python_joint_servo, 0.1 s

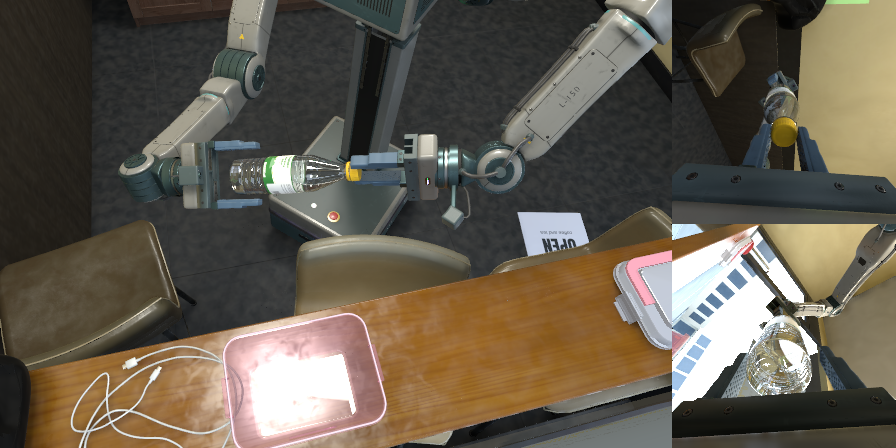R joints 52 -15 51 100 -101 142, 663 112 1167, -41 87 27, -68 -49 55, 84. L joints -31 136 110 56 48 -48, 587 273 1217, 41 -87 -26, 10 -24 97, 30. Torso joints 777. Camera 1003 436 1836, -44 -20 -87, -52 85 7
right.servo_j([0.907, -0.262, 0.883, 1.745, -1.760, 2.474])
right.gripper.move(0.084)
left.servo_j([-0.547, 2.374, 1.919, 0.985, 0.841, -0.831])
left.gripper.move(0.030)
torso.move(0.777)

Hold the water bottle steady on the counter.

right.servo_j([0.915, -0.238, 0.866, 1.761, -1.773, 2.474])
right.gripper.move(0.100)
left.servo_j([-0.550, 2.369, 1.920, 0.999, 0.854, -0.845])
left.gripper.move(0.000)
